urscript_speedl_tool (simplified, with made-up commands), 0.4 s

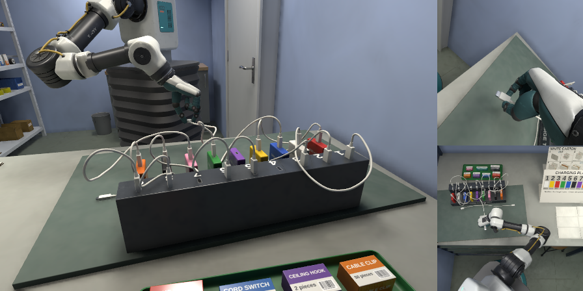R -97 227 753, 2 100 -5, 95 0 32, 3, tips 16 36 123, 16 62 124, 7 45 62, -10 43 56, -22 42 51. Base. Camera 347, -1 39 92, 100 2 0

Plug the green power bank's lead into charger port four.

speedl(in_tool([0.025, 0.003, -0.001, 0.00, 0.00, 0.00]), a=5)
rq_move(255)
set_thumb([0.000, 0.000, 0.000])
set_index([0.000, 0.000, 0.000])
set_middle([0.000, 0.000, 0.000])
set_ring([0.000, 0.000, 0.000])
set_little([0.000, 0.000, 0.000])
set_base([0.000, 0.000, 0.000])
